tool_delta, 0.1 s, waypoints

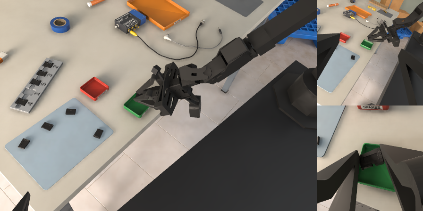R 17 548 420, -74 66 13, 21 3 98, 24. L -155 345 98, 35 18 92, 94 -6 -35, 66. Camera 602, 10 81 58, 99 -12 0

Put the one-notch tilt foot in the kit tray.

R496501501500499500498 L500500500500500500500
